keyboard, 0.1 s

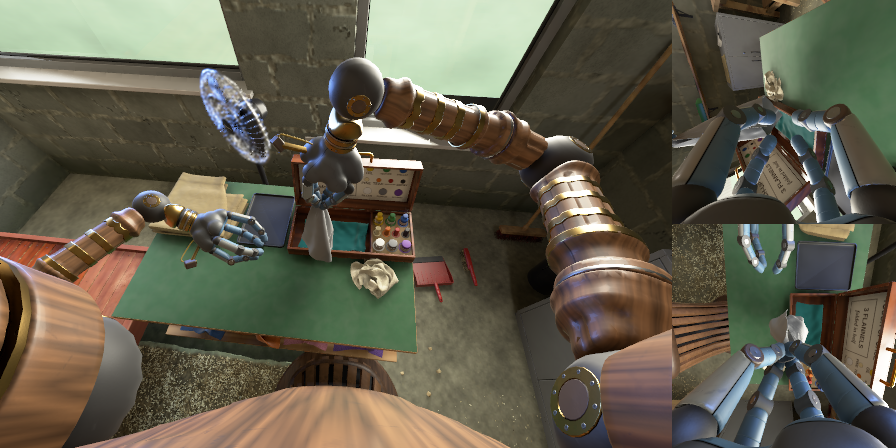R -37 494 380, -24 97 2, 73 17 66, 0, tips 0 -8 180, 10 0 181, 0 12 184, -10 2 183. L -233 688 354, 84 53 -13, -48 60 -64, 39, tips 0 29 179, 29 0 179, 0 -29 179, -29 0 179. Camera 1708, 0 85 53, 100 0 0

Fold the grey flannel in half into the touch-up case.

R> x1 L> d1 r1 w2
